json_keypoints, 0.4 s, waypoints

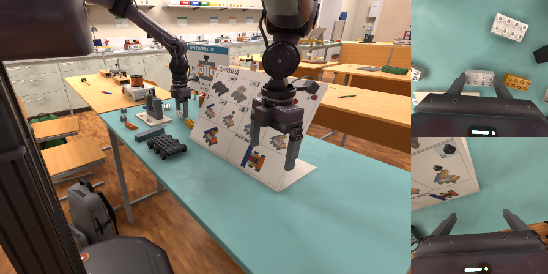R 457 -303 133, 0 0 -100, 0 -100 0, 110. L 469 315 36, 0 0 -100, 11 -99 0, 63. Base. Camera 119 -656 402, 39 81 -44, 90 -44 -2
{"right": {"points": [457.8, -303.4, 253.0, 457.5, -238.3, 133.1, 457.5, -368.3, 132.9]}, "left": {"points": [468.7, 314.8, 155.9, 473.7, 274.1, 35.8, 464.7, 356.2, 36.0]}, "base": [0.0, 0.0, 0.000]}

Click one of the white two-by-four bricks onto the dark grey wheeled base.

{"right": {"points": [457.9, -303.6, 253.0, 457.7, -238.3, 133.1, 457.6, -368.3, 132.9]}, "left": {"points": [482.9, 257.9, 186.3, 488.0, 221.9, 66.3, 478.3, 294.1, 66.3]}, "base": [0.3, -0.1, 0.000]}
